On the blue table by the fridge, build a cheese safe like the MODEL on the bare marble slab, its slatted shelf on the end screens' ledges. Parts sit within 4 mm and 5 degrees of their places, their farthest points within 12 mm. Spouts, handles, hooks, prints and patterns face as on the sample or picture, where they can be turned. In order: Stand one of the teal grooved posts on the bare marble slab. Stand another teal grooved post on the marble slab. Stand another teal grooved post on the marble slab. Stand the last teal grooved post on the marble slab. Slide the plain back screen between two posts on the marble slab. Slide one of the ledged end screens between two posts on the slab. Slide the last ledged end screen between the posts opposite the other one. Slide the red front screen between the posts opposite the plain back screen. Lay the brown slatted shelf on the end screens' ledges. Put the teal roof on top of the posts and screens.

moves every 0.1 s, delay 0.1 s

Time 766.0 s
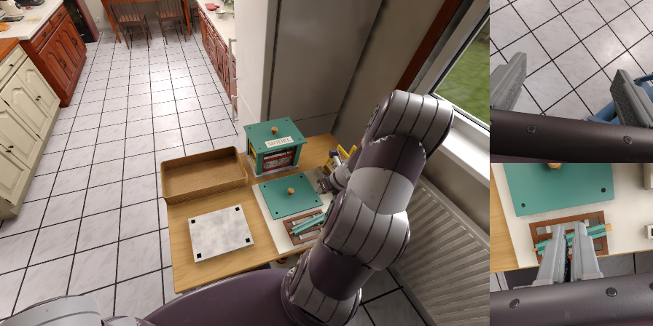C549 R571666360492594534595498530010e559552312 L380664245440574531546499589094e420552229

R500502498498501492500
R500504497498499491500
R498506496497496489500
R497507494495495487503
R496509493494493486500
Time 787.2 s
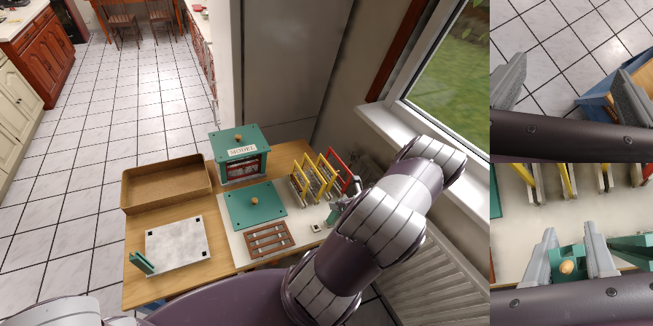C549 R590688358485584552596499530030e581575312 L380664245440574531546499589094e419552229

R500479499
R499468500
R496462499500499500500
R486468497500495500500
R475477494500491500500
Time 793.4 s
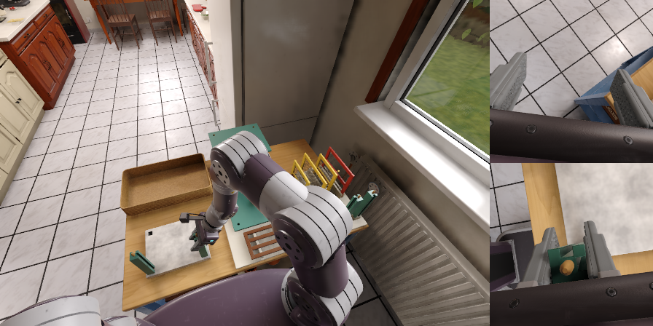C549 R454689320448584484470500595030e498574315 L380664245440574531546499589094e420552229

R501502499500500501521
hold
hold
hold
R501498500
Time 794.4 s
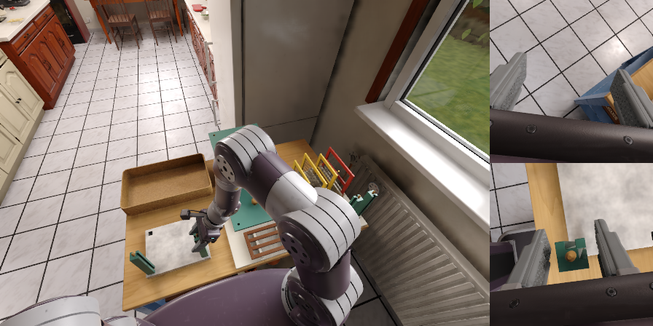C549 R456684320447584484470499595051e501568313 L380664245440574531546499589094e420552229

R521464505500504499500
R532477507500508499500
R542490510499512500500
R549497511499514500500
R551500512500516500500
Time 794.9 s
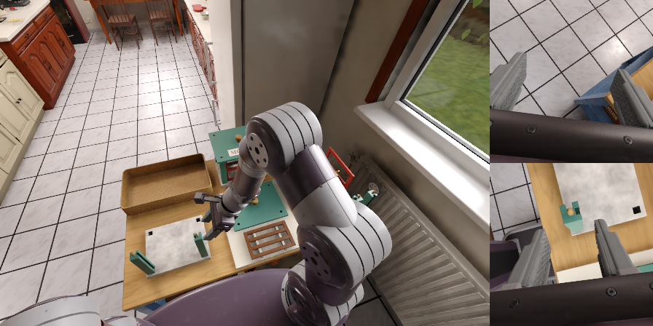C549 R471666324446584491482499598051e516553307 L380664245440574531546499589094e420553229

R552501512500516499500
R553500512500516499500
R553500512500516499500
R552501512500516499500
R552501512500517499500
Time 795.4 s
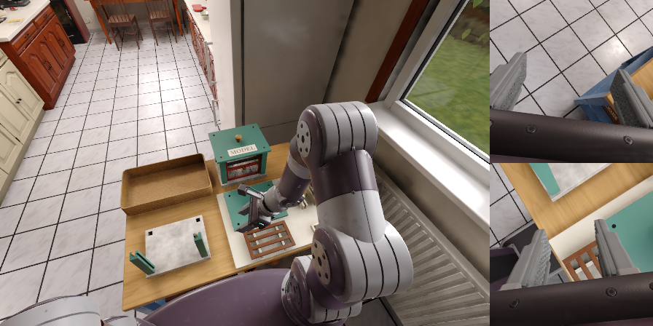C549 R499665330445583508512499599051e533551306 L380664245440574531546499589094e420553229

R553500512500517499500
R553500512500516499500
R553501512500516499500
R553501512500516499500
R554500513500517499500
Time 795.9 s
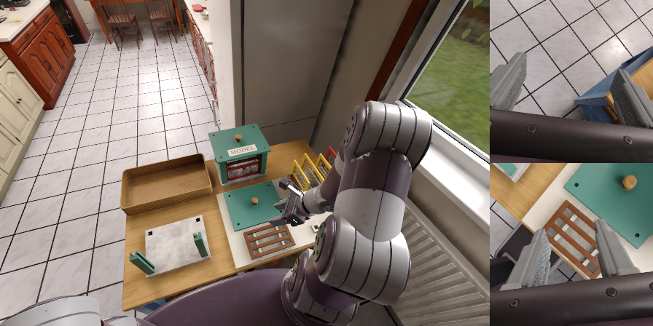C549 R528666336450583524541499591051e550551305 L380664245440574531546499589094e420553229

R554500513500517499500
R554501512499516499500
R554501512499516499500
R555500512500517499500
R555500512500517499500
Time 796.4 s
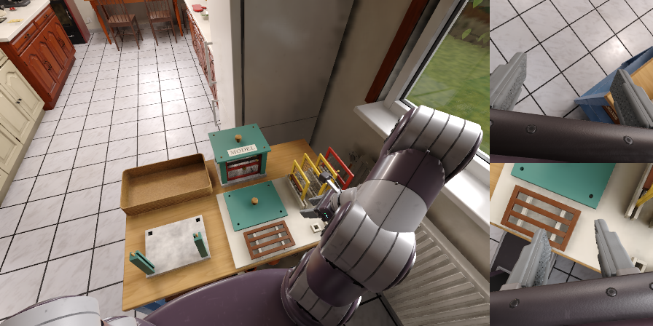C549 R557666342460584537567499574051e564553303 L380664245440574531546499589094e419553229

R554500512500516499500
R554500512500516499500
R555500512500517499500
R555500511500517499500
R553501511500516499500
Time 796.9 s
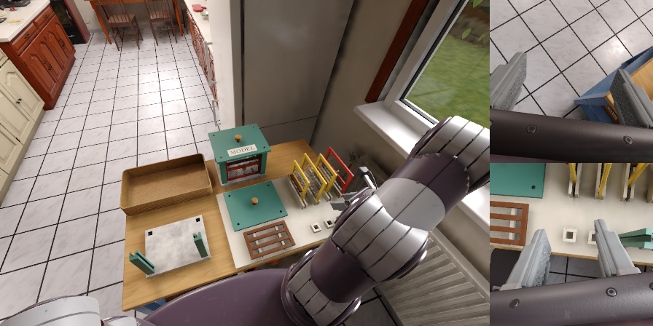C549 R586666349473584548586499551051e576557301 L380664245440574531546499589094e419553229

R546504509500514499500
R536508507500511499500
R522513505501507499500
R510515502501504499500
R503510500500502499500
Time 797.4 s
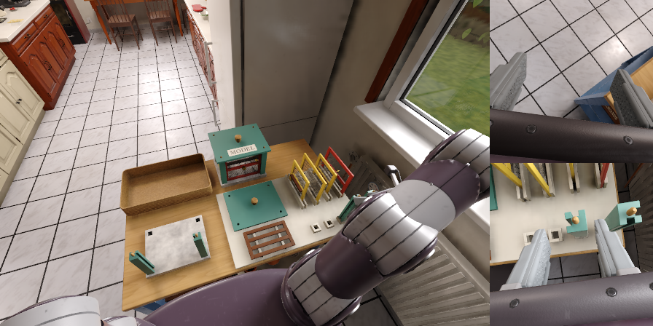C549 R607669353484583553595499531051e585563302 L380664245440574531546499589094e419552229

R500503500
hold
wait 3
R499499500
R498499500
hold
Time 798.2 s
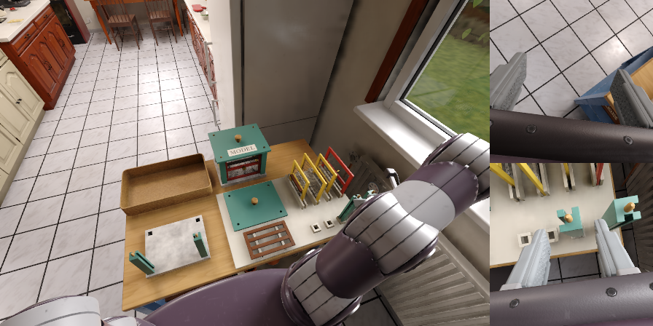C549 R608672353485584553596498529051e586565303 L380664245440574531546499589094e419553229

hold
hold
R498506504
R497513509
R496520513
R495524515
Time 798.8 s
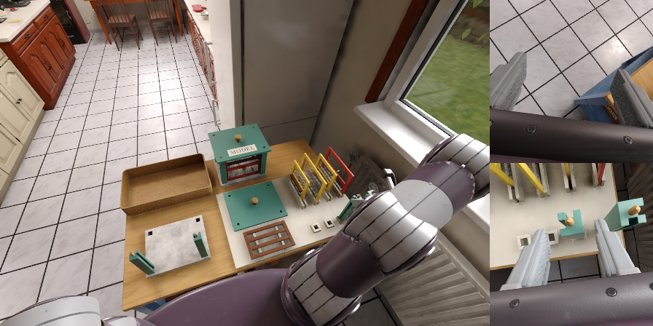C549 R608674354485584553596498529051e587568305 L380664245440574531546499589094e419553229

R495523515
R495519512500500500500
R496515509
R497511507
R498505504
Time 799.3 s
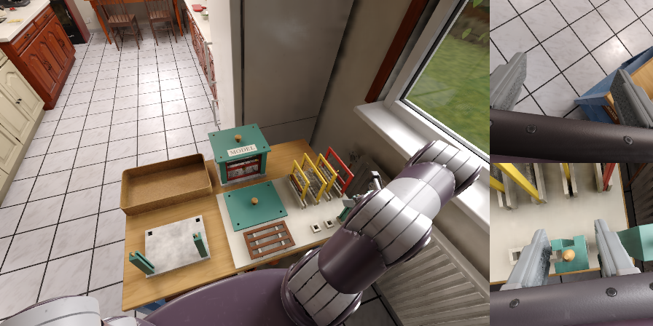C549 R605687362485584552596499530051e588578311 L380664245440574531546499589094e419553229

hold
hold
R500499499500500500460
hold
hold
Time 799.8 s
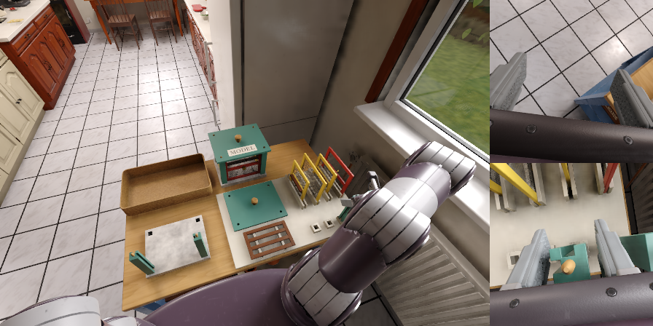C549 R605688363485584553596499529051e588579312 L380664245440574531546499589094e419553229

hold
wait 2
R499490500
R499479500
R499468500
R496463500500499500500
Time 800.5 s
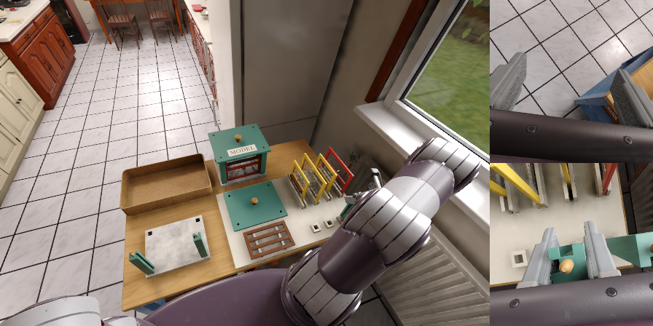C549 R605682363485584553596499529030e587576311 L380664245440574531546500589094e419553229

R486467499500496500500
R475476499500493500500
R462488500500489500500
R451497499500486501500
R446500498500485501500
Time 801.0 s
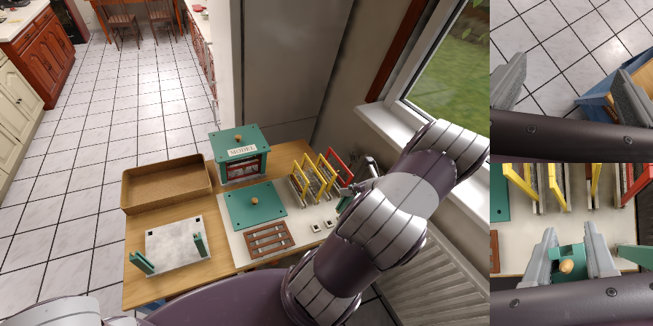C549 R592670363479584550591498541030e579563309 L380664245440574531546499589094e419553229

R444500497500485501500
R444500497500485501500e479493509
R444500497500484500500e478494510
R444501497500484500500e477496510
R445501497500485501500
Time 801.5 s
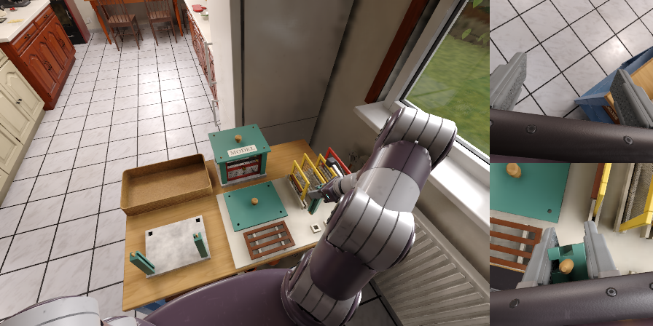C549 R562671361466584542576498565030e567560313 L380665245440574531546499589094e419553229

R445501496500485501500
R445500497500484501500
R445500496500484501500
R445500497500485501500
R446501497500485501500
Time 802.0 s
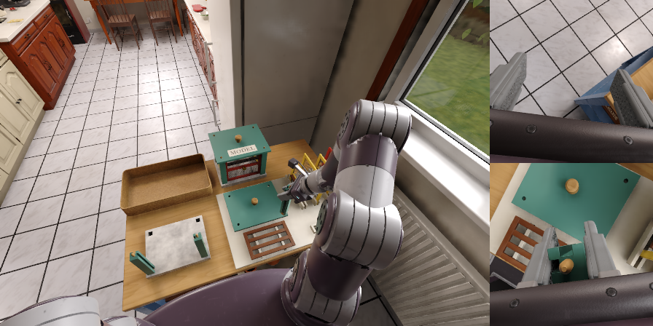C549 R532671360455584530554499584030e553559318 L380664245440574531546499589094e419553229

R446501496500485501500
R446501496500485501500
R446500497500485501500
R446500497501484501500
R447500497501484501500
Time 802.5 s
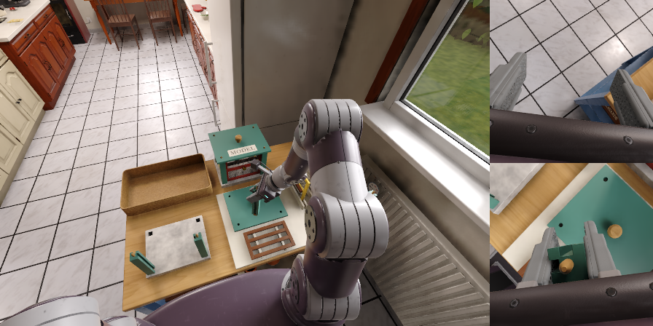C549 R503672359448584516529499596030e536560322 L380664245440574531546499589094e419553229

R447500497500485501500
R447501496500485501500
R447501496500485501500
R447500497500485500500
R448500497501485500500
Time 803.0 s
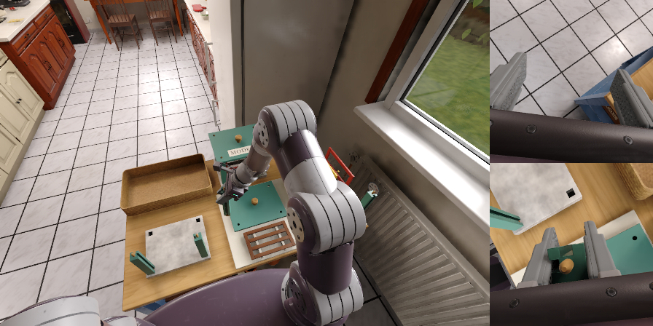C549 R473673357445584501500499600030e519564325 L380665245440574531546499589094e419553229

R448500497501485501500
R451500497500486501500
R456500498500487501500
R467500498500490501500
R478500499500494501500
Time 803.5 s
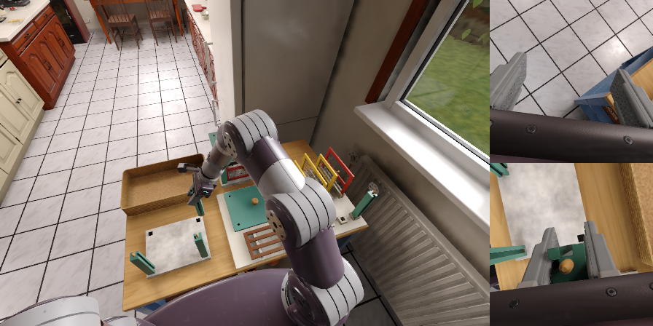C549 R447673355447584487474499597030e503571327 L380665245440574531546499589094e420553229

R490499500
R498499500501499501500
hold
R502499499500500500500
hold
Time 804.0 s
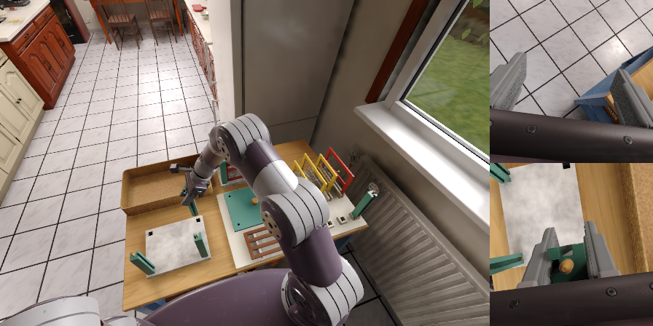C549 R443674355447584485470498595030e499573327 L380665245440574531546499589094e420553229

R501499500
R501500500
R502505500
R502510500499500500500
R502516500
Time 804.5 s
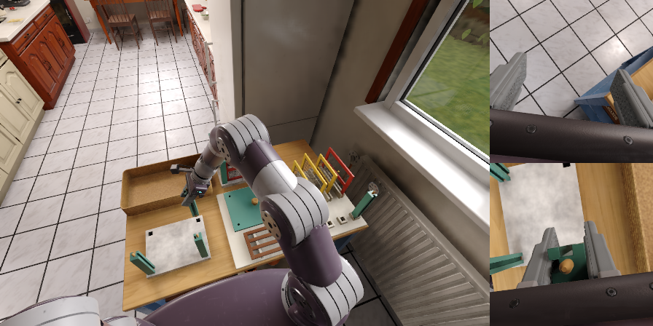C549 R443675355447584485470499595030e499574327 L380665245440574531546499589094e420553229

R502519500
R502517500
R501512500
R501507499
R501504499
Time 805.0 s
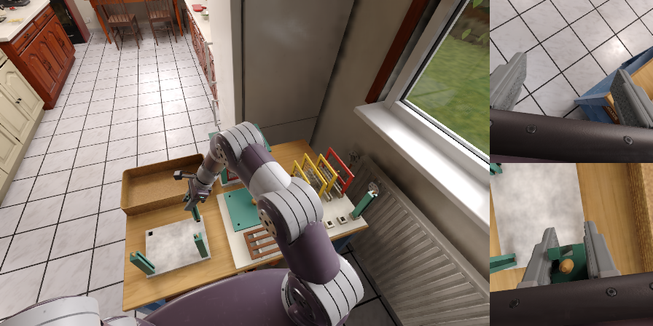C549 R443684356447584484470500595030e498581330 L380665245440574531546499589094e420553229

R501504499
R502505499
R502508500
R501510500
R501513499500500500500
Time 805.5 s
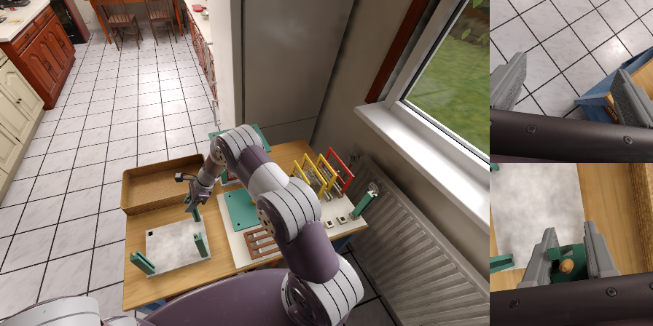C549 R443687356447583484470500595030e497583331 L380665245440574531546499589094e419553229

R501515499
R501515500
R501514500
hold
hold
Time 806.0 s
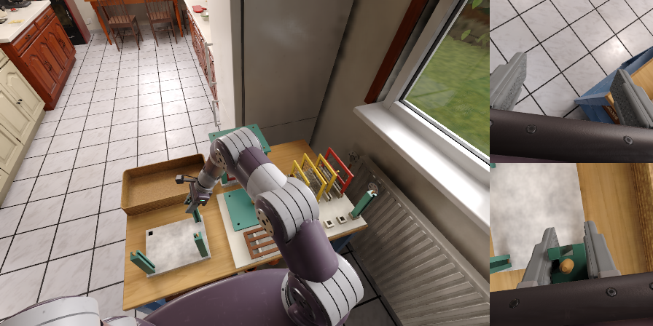C549 R443690357447584484470499595030e496586333 L380665246440574532546499589094e419553230

R501514500
hold
R501513500
R501508500
R501503500499500500520
R501502500
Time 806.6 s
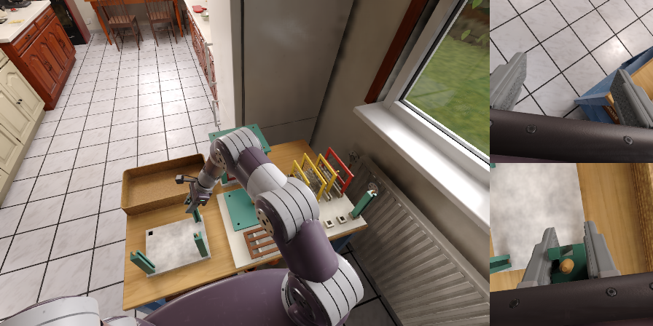C549 R443689357447584484470499595030e496586333 L380665246440574532546499589094e419553230

hold
hold
R502497499
R503489500
R505480501
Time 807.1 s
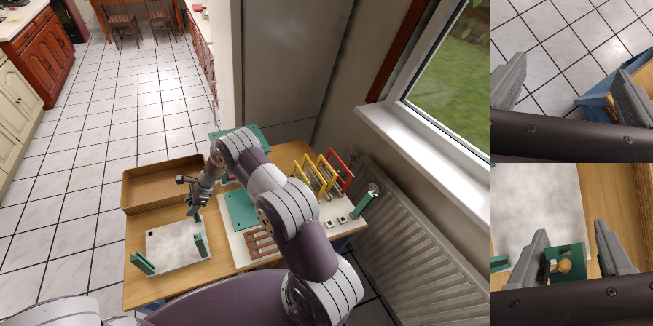C549 R443690356447583484470500595050e497586332 L380664245440574531546499589094e420553229

R508467502
R511456502
R516452502500501500500
R522454503500503500500
R532464502499506500500
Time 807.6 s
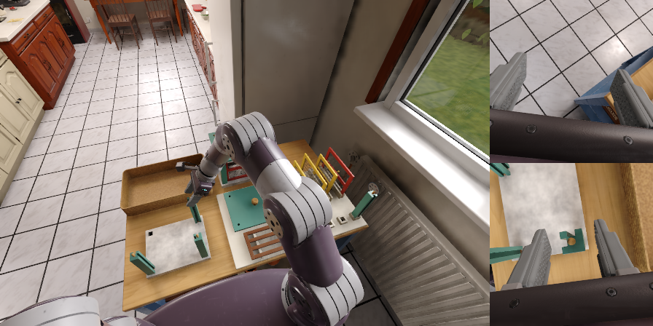C549 R448671357447583485471499596050e503571327 L380665245440574531546499589094e420553229

R543477501499509499500
R550490500499512499500
R552498500500513500500
R553501500500514500500
R554502500500514499500
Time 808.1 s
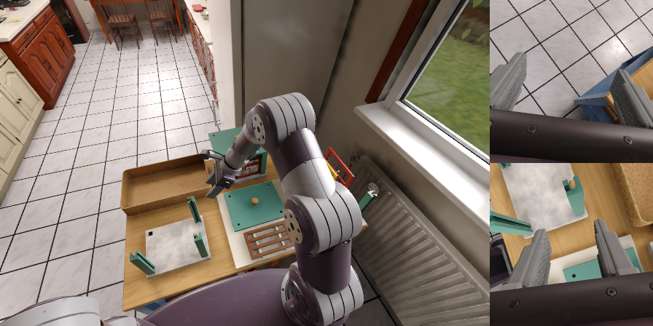C549 R471660358445583495490499599050e518558322 L380665245440574531546499589094e419553229

R554503499499514499500
R554503499499514499500
R554502500500514499500
R554502500500514499500
R554503500500513499500
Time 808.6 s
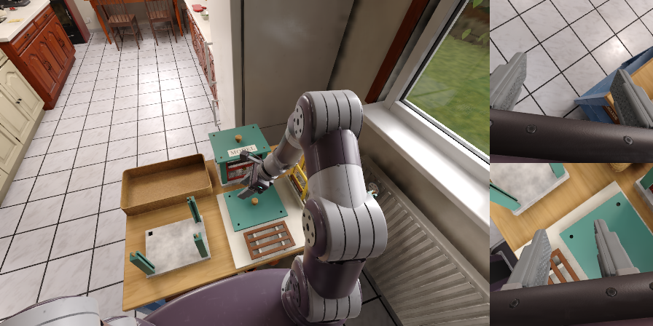C549 R497661358445583508514500599050e534554318 L380665245440574531546499589094e419553229

R554502501500514499500
R554502500500514499500
R554503500500514499500
R554503500500514499500
R554502500499514499500
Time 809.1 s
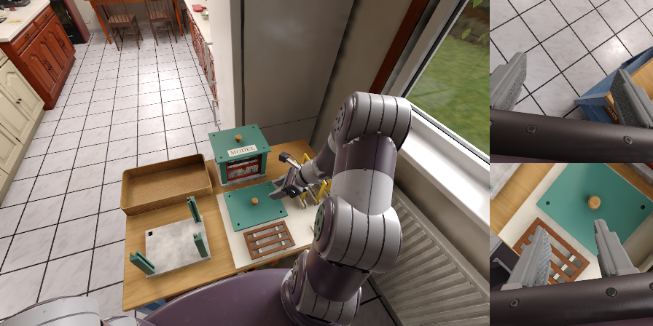C549 R529663358450583523541499591050e549553314 L380664245440574531546499589094e419553229

R555502501499514499500
R555503501500514499500
R554502501500514499500
R554502500500514499500
R555502500500515499500
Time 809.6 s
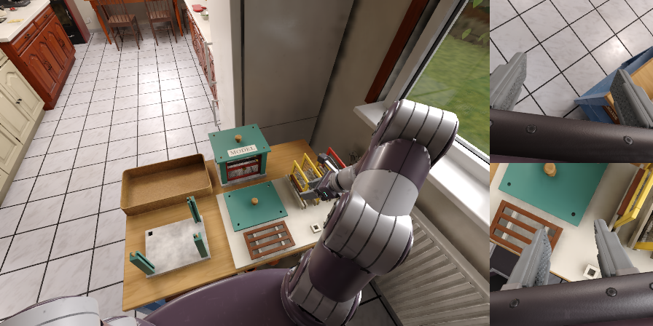C549 R559664358458583535563500578050e564555311 L380664245440574531546499589094e419553229

R555502500500514499500
R555502500500514499500
R555502500500515499500
R555503500500515499500
R555502500500514499500
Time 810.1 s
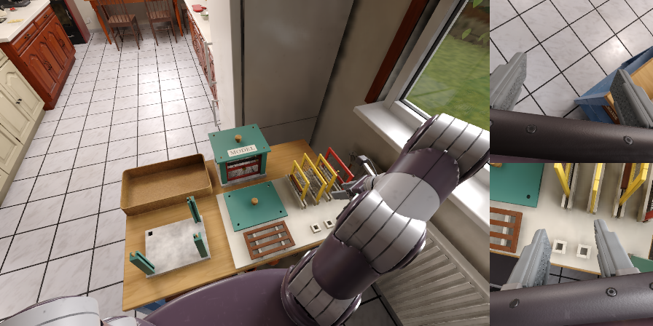C549 R589665358469583545582499558050e577560307 L380664245440574531546499589094e419553229

R556502500500514499500
R554503500500514499500
R547506500500512499500
R537509499500510499500
R522514499500507499500
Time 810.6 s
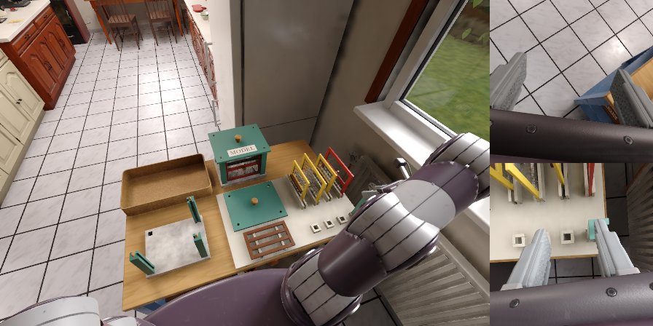C549 R615666358480584551592499538050e589567304 L380664245440574531546499589094e419553229

R510516500
R503510501
hold
hold
hold
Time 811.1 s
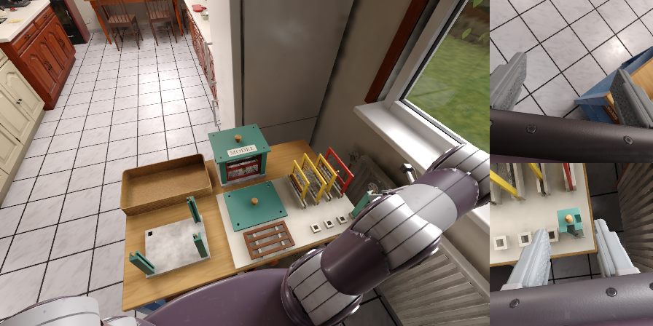C549 R624672358484584553595499531050e593573304 L380664245440574531546499589094e419553229

hold
R497506503
R496514508
R495520513
R495524515500501500500
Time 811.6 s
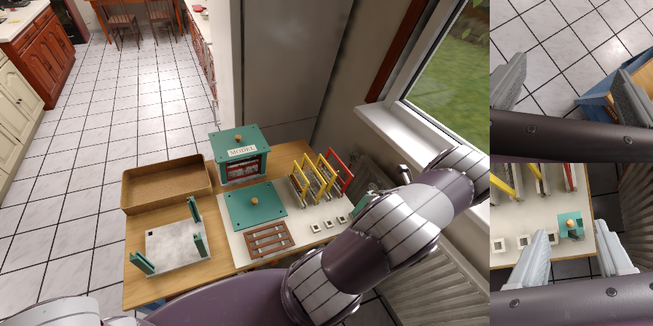C549 R623676360484584552595499531050e593575306 L380664245440574531546499589094e419553229

R495523514
R495519512
R496514510
R497511507
R498506503500500500500
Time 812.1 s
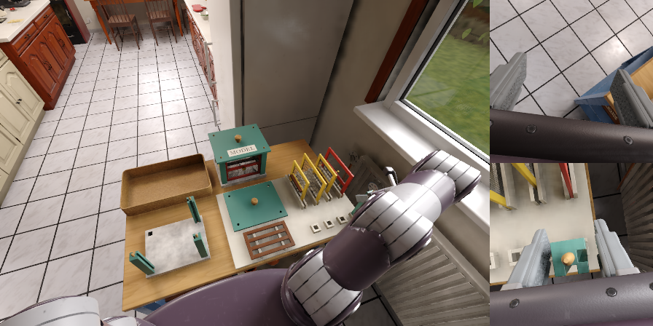C549 R621688367484584552595499530050e595585312 L380664245440574531546499589094e419553229

hold
hold
R499499500500500500460
R499499500
hold
hold
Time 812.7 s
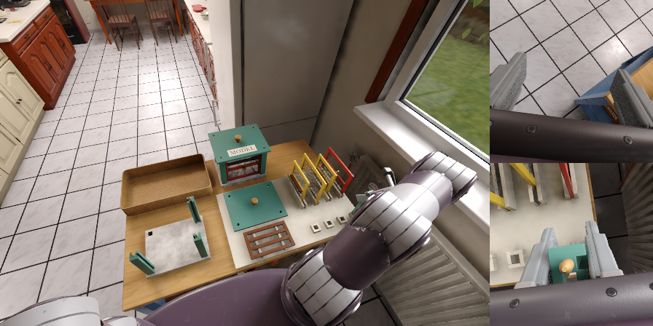C549 R621689367484584552595499530030e595586313 L380664245440574531546499589094e419553229

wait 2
R499489500
R499478500
R499467499
R498459499
R495452499
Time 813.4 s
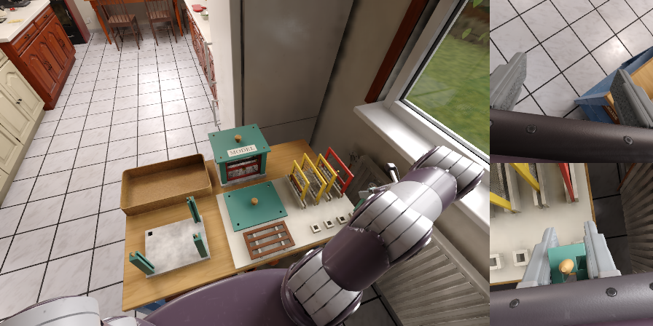C549 R621681367484584553595499530030e593580311 L380664245440574531546500589094e419553229

R491448499
R483449498
R475452497
R466458496
R458466494
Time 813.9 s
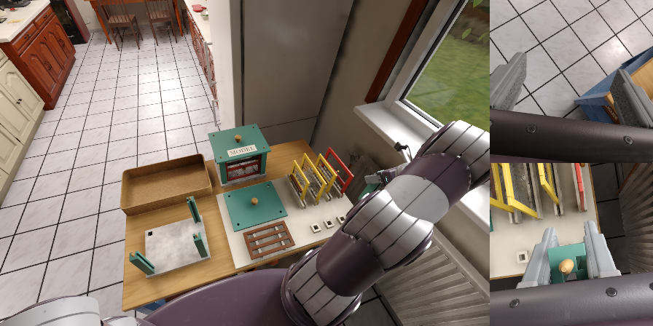C549 R614654367485584553596499530030e581560305 L380664245440574531546500589094e419553229

R452475493
R449483493
R447489493
R446491493
R446492493
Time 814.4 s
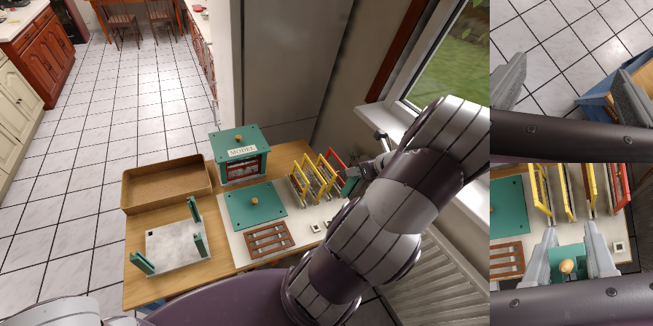C549 R592642364485584553596498530030e563545298 L380664245440574531546499589094e419553229

R446493493
R446494493e472487486 Le501500500
R446494493
R447495493
R446496493
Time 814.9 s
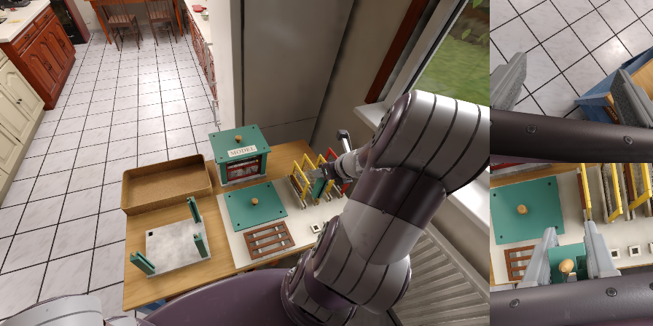C549 R560639360485584553595499530030e546539290 L380665245440574531546500589094e419554229

R446496493
R446496494
R447496494
R447497494
R446498495
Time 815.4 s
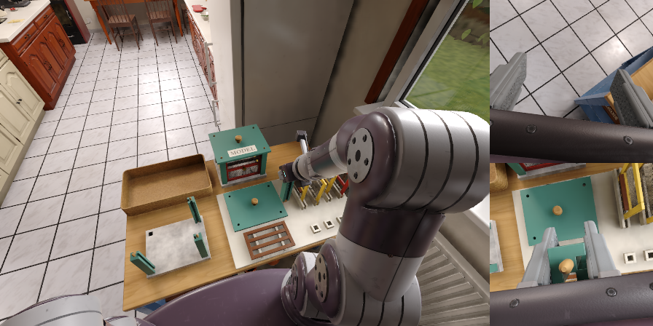C549 R531637357485583553596499530030e537537281 L380665245440574531546499589094e420554229

R446499495500500500500
R446499495
R447499495
R447500496
R446500496
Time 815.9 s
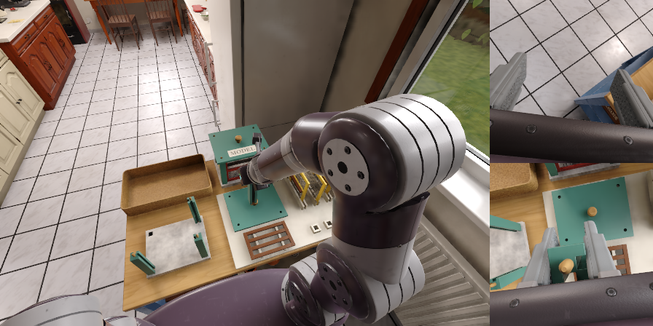C549 R504636354485583553596498529030e530536284 L380665245440574531546499589094e420554229

R446500496
R446501496
R446502496501499501500
R446502496
R446503496
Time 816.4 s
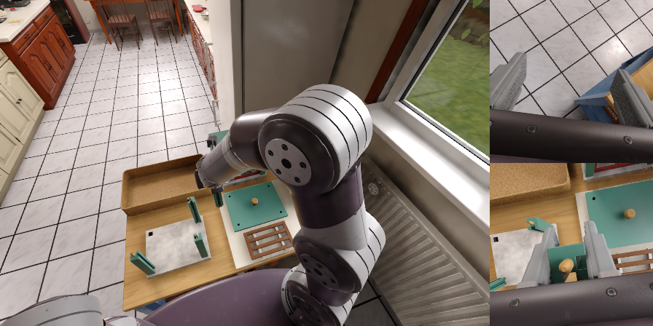C549 R472637352485583553596498529030e515538290 L380665245440574531546499589094e420554229

R446503497
R447504497
R447504497
R447505497
R447506497
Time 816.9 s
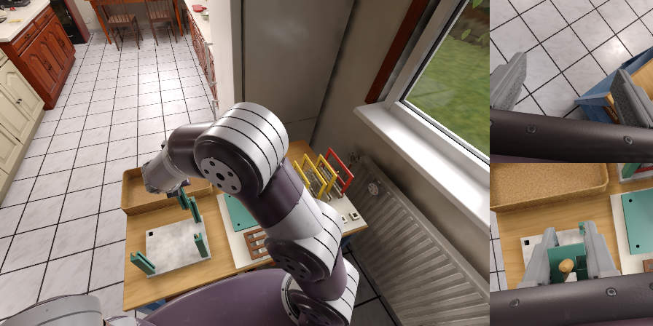C549 R443639350485583553596499529030e497546293 L380665245440574531546499589094e420554229

R447507497
R448510497
R451517497
R455525498
R462534498
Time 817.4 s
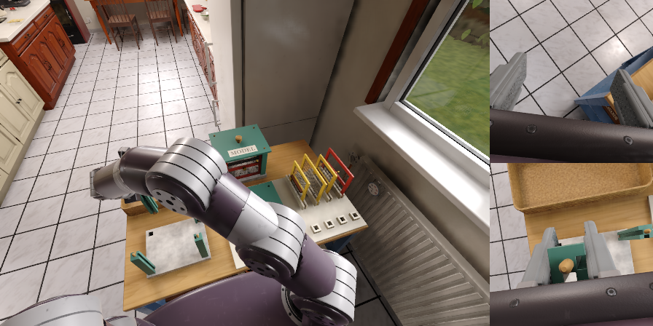C549 R414645349485583553596499529030e479562295 L380665245440574531546499589094e420554229

R471543498
R481547499
R489546499
R495536499
R499525499
